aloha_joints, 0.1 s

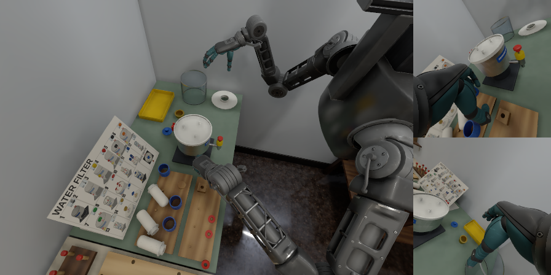R joints 20 17 5 131 33 -99 -3, 509 -244 1114, 24 9 -97, 91 33 25, 96, tips 15 -12 123, 21 106 124, 4 106 125, -13 107 122. L joints 18 57 -31 120 59 -55 -2, 479 205 936, 7 -5 -100, -72 68 -9, 29, tips 15 -15 111, 17 -75 107, 6 -43 74, -10 -40 66. Torso joints 392. Base. Camera 434 517 1638, 8 -56 -82, -98 -19 3
[0.307, 1.000, -0.540, 2.097, 1.026, -0.964, -0.030, 0.30, 0.015, -0.015, 0.111, 0.017, -0.075, 0.107, 0.006, -0.043, 0.074, -0.010, -0.040, 0.066, 0.355, 0.289, 0.094, 2.280, 0.582, -1.721, -0.055, 1.00, 0.015, -0.012, 0.123, 0.021, 0.106, 0.124, 0.004, 0.106, 0.125, -0.013, 0.107, 0.122, 0.392, 0.000, 0.000, 0.000]

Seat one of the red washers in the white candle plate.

[0.146, 1.114, -0.474, 2.131, 0.951, -0.868, 0.104, 0.26, 0.015, -0.019, 0.108, 0.017, -0.071, 0.106, 0.006, -0.043, 0.073, -0.010, -0.040, 0.065, 0.355, 0.289, 0.093, 2.281, 0.581, -1.721, -0.055, 1.00, 0.015, -0.012, 0.123, 0.021, 0.106, 0.124, 0.004, 0.106, 0.125, -0.013, 0.107, 0.122, 0.392, 0.000, 0.000, 0.000]
